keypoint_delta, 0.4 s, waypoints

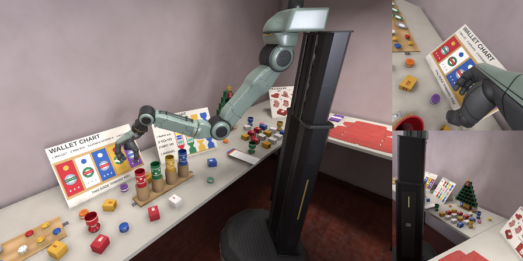R -340 541 854, 2 100 0, -96 2 28, 50, tips 20 21 149, 31 90 151, 8 91 150, -14 48 79. Base. Camera 727, -1 42 91, 100 2 0

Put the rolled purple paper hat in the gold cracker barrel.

R453603490500501498492499501t500500500m500501500r500500500
